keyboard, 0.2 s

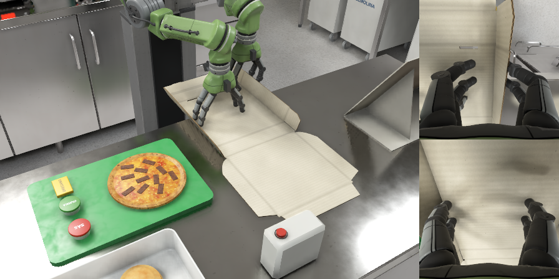R 29 765 1068, 1 100 0, 87 -1 49, 126, tips 18 -75 146, 18 72 147, -18 73 147, -18 -75 146. L 114 741 1208, 1 100 1, 88 -2 47, 48, tips 18 31 146, 18 -32 146, -18 -32 147, -18 33 146. Base. Camera 780, 0 63 77, 100 0 0

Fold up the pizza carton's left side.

R> middle 0 1 -1 L> a12 r2 s7 k2 j4 x15 ring 0 -1 0
